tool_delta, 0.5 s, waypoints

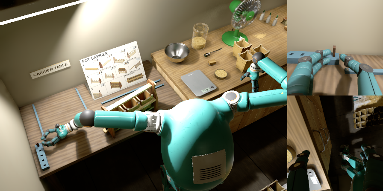R 646 1286 1193, 1 100 -1, 33 -1 -95, 126, tips 0 -76 146, 12 74 147, -12 74 147. L -631 1393 869, -88 16 -45, -46 0 89, 22, tips 0 20 145, 12 -19 146, -12 -19 146. Base. Camera 1443, -2 75 66, 100 2 0

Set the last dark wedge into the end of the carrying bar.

R500500500t500500500i500500500m500499500 L500498534500500500501t500500500i500500500m500500500 B500500500
